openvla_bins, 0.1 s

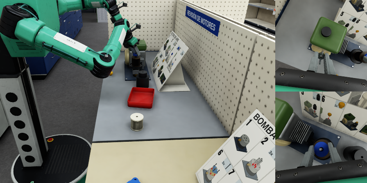R -10 -248 1406, 39 62 69, 62 38 -69, 38. L -100 -432 1551, 41 75 53, 30 44 -85, 16. Base. Camera 614, 1 -88 -47

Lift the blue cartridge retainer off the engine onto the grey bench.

128 121 124 128 128 128 1 128 128 128 128 128 128 1 128 128 128
